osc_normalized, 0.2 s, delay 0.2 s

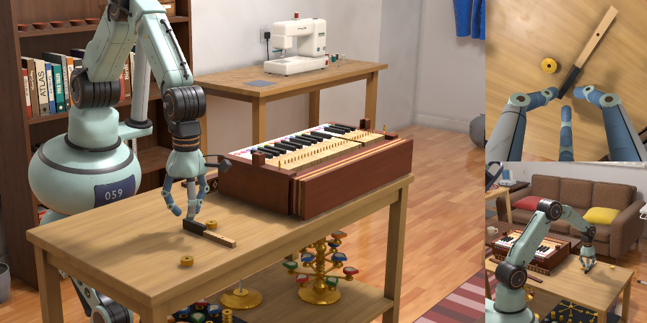R 501 -137 51, -1 0 -100, 0 -100 0, 29, tips 0 -22 147, 19 11 147, -20 12 147. Base. Camera 1543 -1056 602, -66 69 -30, 73 69 -1

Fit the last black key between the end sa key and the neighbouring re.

[0.002, 0.002, -0.052, 0.000, 0.000, 0.000, 0.60, 0.000, 0.000, 0.000, 0.000, 0.000, 0.000, 0.000, 0.000, 0.000, 0.000, 0.000, 0.000]
